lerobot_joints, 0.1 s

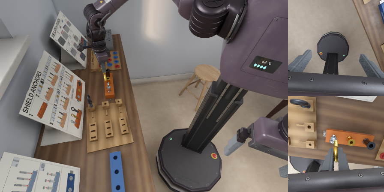R joints 65 130 -104 94 -55 14 -82, 60 -664 198, 0 0 -100, -67 -74 0, 8. L joints 153 -1 -131 115 -27 42 -153, 375 -19 384, 0 0 -100, 0 -100 0, 110. Torso joints 824. Base. Camera 593 -226 730, -63 -22 -75, -39 92 5
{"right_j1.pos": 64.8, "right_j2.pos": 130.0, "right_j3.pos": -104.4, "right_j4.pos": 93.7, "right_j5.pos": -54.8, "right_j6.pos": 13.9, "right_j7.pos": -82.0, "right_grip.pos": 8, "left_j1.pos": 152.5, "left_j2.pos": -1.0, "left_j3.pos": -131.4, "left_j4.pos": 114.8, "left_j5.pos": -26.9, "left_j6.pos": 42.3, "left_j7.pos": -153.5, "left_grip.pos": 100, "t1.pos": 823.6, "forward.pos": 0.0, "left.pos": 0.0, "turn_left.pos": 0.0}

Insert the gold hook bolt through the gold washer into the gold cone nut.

{"right_j1.pos": 60.2, "right_j2.pos": 130.2, "right_j3.pos": -105.9, "right_j4.pos": 92.1, "right_j5.pos": -49.6, "right_j6.pos": 17.4, "right_j7.pos": -101.5, "right_grip.pos": 0, "left_j1.pos": 152.5, "left_j2.pos": -1.0, "left_j3.pos": -131.5, "left_j4.pos": 114.9, "left_j5.pos": -26.9, "left_j6.pos": 42.2, "left_j7.pos": -153.5, "left_grip.pos": 100, "t1.pos": 824.4, "forward.pos": 0.0, "left.pos": 0.0, "turn_left.pos": 0.0}
